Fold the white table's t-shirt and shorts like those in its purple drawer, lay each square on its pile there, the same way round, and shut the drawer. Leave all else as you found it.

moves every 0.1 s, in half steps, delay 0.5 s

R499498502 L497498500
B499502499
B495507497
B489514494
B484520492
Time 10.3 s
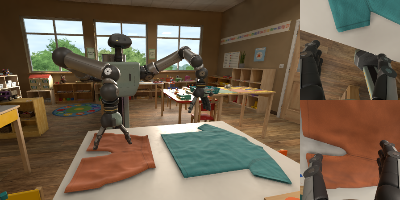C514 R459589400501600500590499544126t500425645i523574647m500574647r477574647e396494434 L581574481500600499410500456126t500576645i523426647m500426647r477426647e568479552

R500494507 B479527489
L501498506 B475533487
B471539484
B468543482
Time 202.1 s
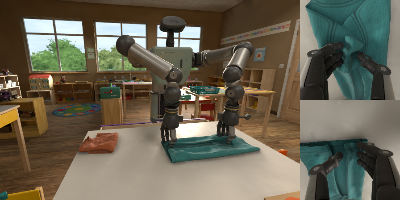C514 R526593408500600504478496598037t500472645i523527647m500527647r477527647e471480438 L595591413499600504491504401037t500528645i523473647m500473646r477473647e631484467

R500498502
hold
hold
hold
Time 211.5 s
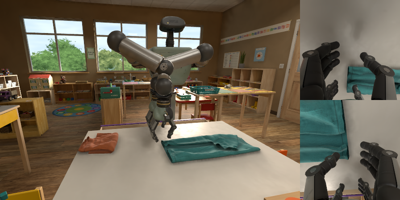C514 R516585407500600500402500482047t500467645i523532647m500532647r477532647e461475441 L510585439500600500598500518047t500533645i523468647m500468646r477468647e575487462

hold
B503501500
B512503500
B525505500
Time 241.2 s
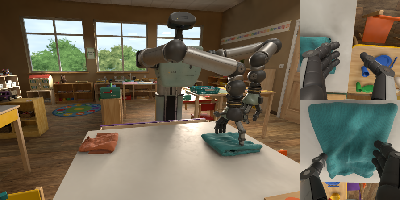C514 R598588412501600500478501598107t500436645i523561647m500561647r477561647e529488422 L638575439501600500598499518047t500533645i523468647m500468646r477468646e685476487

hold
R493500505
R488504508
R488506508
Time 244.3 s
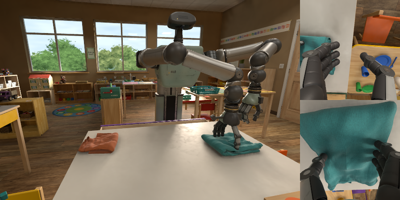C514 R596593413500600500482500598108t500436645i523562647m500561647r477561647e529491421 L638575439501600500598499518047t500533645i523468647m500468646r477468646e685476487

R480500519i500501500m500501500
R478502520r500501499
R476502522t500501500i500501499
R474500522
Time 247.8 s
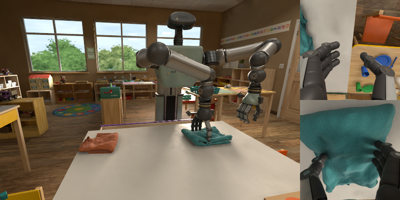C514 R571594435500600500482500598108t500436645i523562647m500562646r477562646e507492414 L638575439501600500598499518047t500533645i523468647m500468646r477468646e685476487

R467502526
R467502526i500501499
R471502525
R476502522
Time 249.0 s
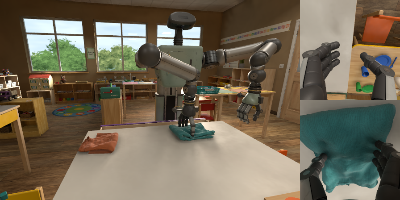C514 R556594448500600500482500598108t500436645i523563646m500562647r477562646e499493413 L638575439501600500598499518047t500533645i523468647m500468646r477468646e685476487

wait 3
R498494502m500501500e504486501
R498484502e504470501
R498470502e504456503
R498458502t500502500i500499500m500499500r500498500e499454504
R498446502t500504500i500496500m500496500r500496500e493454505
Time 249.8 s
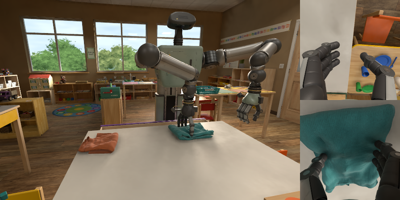C514 R555594448500600500482500598108t500436645i523562647m500562647r477562646e499493413 L638575439501600500598499518047t500533645i523468647m500468646r477468646e685476487

R498446502t500506501i500497500m500497500e493446507
R498464500t500501500i500499500m500500499r500499500e501460508
Rt500501500i500498500m500498500r500499500
R498498502t500503501i500497501m500497501r500496501
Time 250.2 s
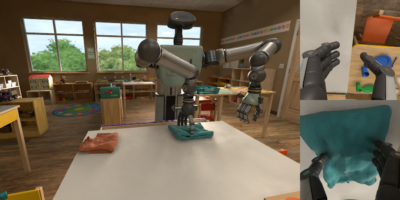C514 R555589448500600500482500598108t500437645i523563647m500562647r477562646e500484413 L637575439501600500598499518047t500533645i523468647m500468646r477468646e685476487

Rt500499500i500499500m500498500r500499500
Rt500501500i500499500r500499500
Rt500499500r500501500 B496500500
Rr500501500 B490499500
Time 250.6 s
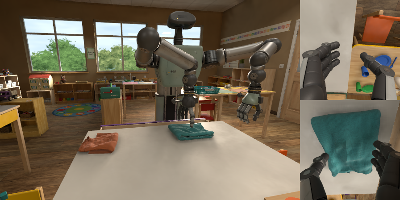C514 R555580448500600500482501598102t500440645i523560647m500560647r477559646e499477415 L637575439501600500598499518047t500533645i523468647m500468646r477468646e685476487

B483498500
B476496500
Rt500500499 B469496499
B463495499
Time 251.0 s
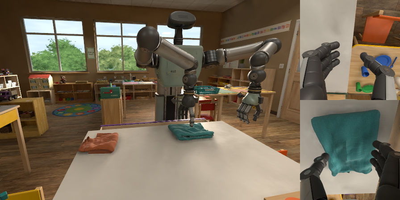C514 R555580448500600500482500598099t500441646i523558647m500557647r477557647e499477415 L637575439501600500598499518047t500533645i523468647m500468646r477468646e685476487

B458495499
B453494500
B447493500
B442492499
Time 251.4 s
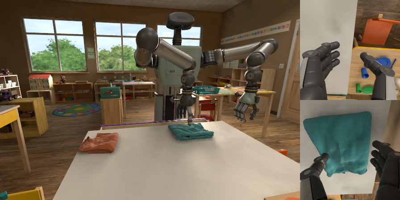C514 R553581456500600500482500598100t500440646i523558647m500558647r477557647e495477425 L635575447500600500598499518047t500533645i523468647m500468646r477468646e681476497

B438492499
B435492499
B433491499
B431491499
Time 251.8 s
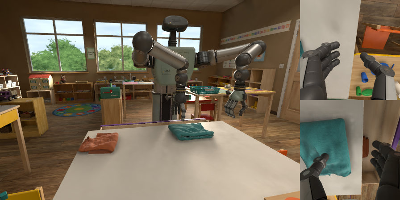C514 R546581475500600500482500598100t500440645i523558647m500558647r477557647e489477444 L629575465501600500598499518047t500533645i523468647m500468646r477468646e675476516

B429491499
B428491499
B428491499
B430491499
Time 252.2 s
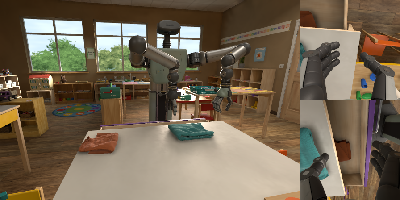C514 R538580501500600500482500598100t500440645i523558647m500558647r477557647e480477471 L620575491501600500598499518047t500533645i523468647m500468646r477468646e666476543

B431491499
B433491499
B436492499
B440492499
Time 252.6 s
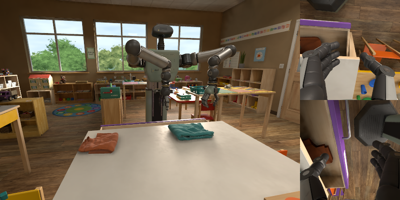C514 R528581531500600500483500598100t500440645i523558647m500558647r477557647e470477502 L610575521501600500598499518047t500533645i523468647m500468646r477468646e657476572

B443493499
B448493499
B453494499
B459495500
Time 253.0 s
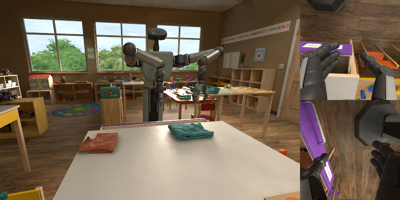C514 R519580560500600500483500599100t500440645i523558647m500558647r477557647e461477530 L601575550501600500598499517047t500533645i523468647m500468646r477468646e648476600

B464496500
B471496499
B477497499
B484498500
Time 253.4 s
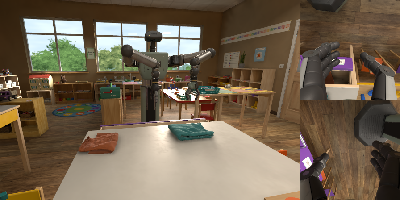C514 R510580586500600500483500599100t500440645i523558647m500558647r477557647e453477553 L592575575501600500599499517047t500533645i523468647m500468646r477468646e640476622

B491499500
hold
hold
R499506484490500498500t500502500m500499500r500499500
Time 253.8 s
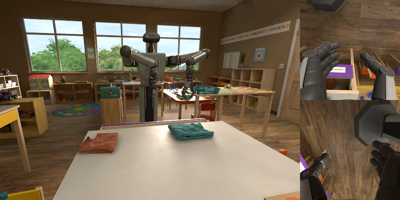C514 R507580598500600500483500599100t500440645i523558647m500558647r477557647e449477566 L589575587501600500599499517047t500533645i523468647m500468646r477468646e636476635

R499512467482500497500t500505500i500497500m500495500r500496500
R498512463480498497500t500508500i500493500m500492500r500492500
R498512461478498496500t500511500i500490500m500489500r500490500
R501514460478498496500t500510500i500489500m500489500r500489500
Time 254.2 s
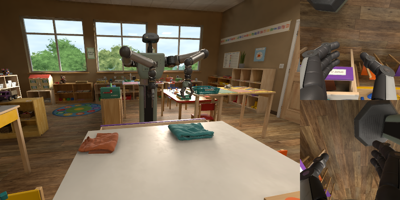C514 R506580601500600500483500599100t500440645i523558647m500558647r477557647e449477568 L588575590501600500599499517047t500533645i523468647m500468646r477468646e636476637

R501516458479500494500i500489500m500488500r500488500
R499516457479500494500t500505500i500489500m500488500r500488500
R499516457478498496500t500506500i500489500m500495500r500495500
R499518457478498496500t500507500i500495500m500495500r500495500
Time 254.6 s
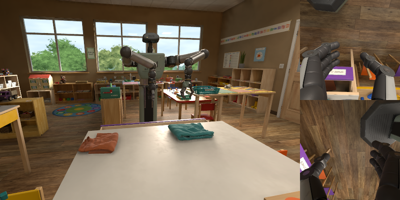C514 R506583593502599488483512598089t500445645i523554647m500552646r477552647e451477568 L588575590501600500599499517047t500533645i523468647m500468646r477468646e636476637

R499518457478500496500t500508500i500496500r500497500
R499520455478500496500t500499500i500497500e514510500
R499520455478498496500t500504500i500495500m500495500r500495500
R498520453478498496500t500502500i500499500m500499500r500499500
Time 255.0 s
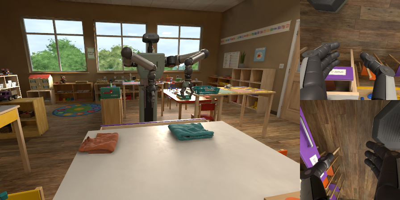C514 R506587583505596472483528594068t500453645i523541647m500539646r477539647e453479568 L588575590501600500599499517047t500533645i523468647m500468646r477468646e636476637

R498522453479500494500t500505500
R498524449477500494500i500499500m500499500r500499500
R498526449476500496500t500509499i500496499m500496499r500496499
R498526449476500496500t500502500i500501500m500501500r500501500
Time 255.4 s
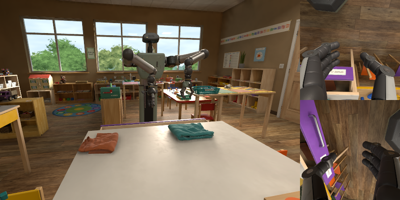C514 R507592571508589455483546587060t500458645i523535647m500535647r477535647e456482568 L588575590501600500599499517047t500533645i523468647m500468646r477468646e636476637

R498528449477500494500e480556497
R499528447477498494500e457568493
R497530447479498494500r500501500e451564500
R497528447479500494500e469544501
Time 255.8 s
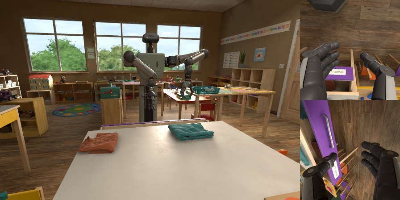C514 R507597560511580441485560579053t500463645i523533647m500533646r477534647e457488568 L588575590501600500599499517047t500533645i523468647m500468646r477468646e636476637

R497528447477500494500
R497530447476500496500
R498526449478500496500
R499514467
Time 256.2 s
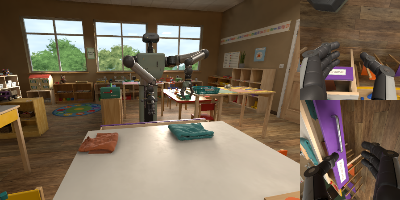C514 R507603549513570430487572569053t500464645i523535647m500535646r477535647e451501567 L588575590501600500599499517047t500533645i523468647m500468646r477468646e636476637

R500502490496498497500
hold
hold
hold
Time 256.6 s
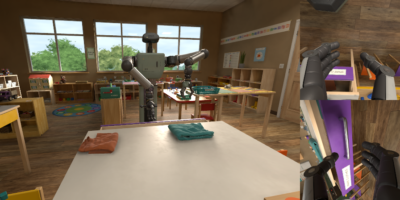C514 R506610536515556419489583555053t500464645i523535647m500535646r477535647e455505568 L588575590501600500599499517047t500533645i523468647m500468646r477468646e636476637

hold
hold
R499498504
hold
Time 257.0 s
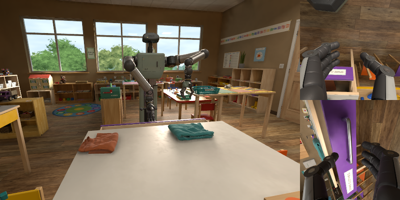C514 R507611533516553417490585552053t500464645i523535647m500535646r477535647e456504568 L588575590501600500599499517047t500533645i523468647m500468646r477468646e636476637

hold
R498500502
hold
R499502496t500501500i500499500m500499500r500499500
R500508486t500505500i500497500m500498500r500497500e496504499
R504512478t500501500i500498500m500499500r500499500e492510501
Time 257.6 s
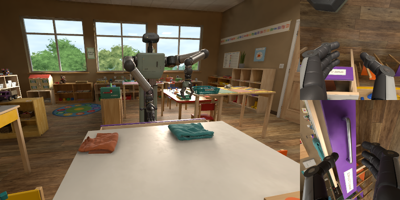C514 R507611534516553417490585552053t500464645i523535647m500535646r477535647e456504568 L588575590501600500599499517047t500533645i523468647m500468646r477468646e636476637

R502514476t500504500i500498500m500498500r500498500e496510501
R502514478t500499500i500500499m500499500r500499500e498510502
R502514478e494512501
R502512478e491516503
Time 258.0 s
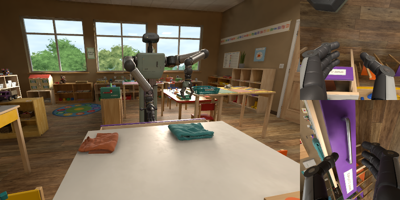C514 R507612532516553417490585552052t500465645i523534647m500534647r477534647e456505568 L588575590501600500599499517047t500533645i523468647m500468646r477468646e636476637

R504514478e491518503
R504514476500500500500e493520503
R504514476i500500501e493520503
R501510484e493518503
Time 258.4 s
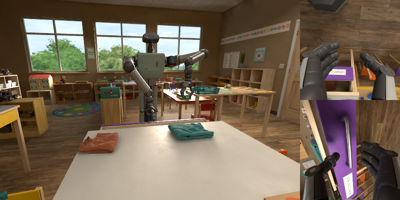C514 R508616526516553417490585552050t500466645i523533646m500533647r477533647e454507568 L588575590501600500599499517047t500533645i523468647m500468646r477468646e636476637

hold
R498498500
hold
hold
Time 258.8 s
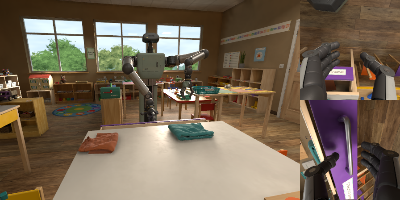C514 R509619521515553417490585552050t500465645i523533646m500533647r477533647e452512569 L588575590501600500599499517047t500533645i523468647m500468646r477468646e636476637

Rt500503500i500496500m500497500r500496500
Rt500505500i500494500m500495500r500495500
Rm500495500r500495500
Rt500505500i500494500m500495500r500495500
Rt500505500i500494500m500495500r500495500
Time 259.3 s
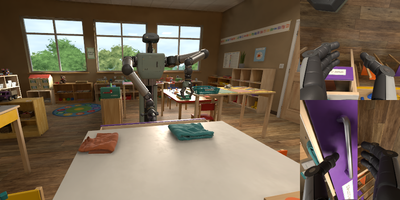C514 R509619520515553417490585552050t500465645i523533647m500533647r477533647e452512569 L588575590501600500599499517047t500533645i523468647m500468646r477468646e636476637

Rt500505500i500494500m500495500r500495500
Rt500505500i500494500m500495500r500495500
Rt500505500i500494500m500495500r500495500
Rt500505500i500494500m500495500r500495500
Rt500505500i500494500m500495500r500495500
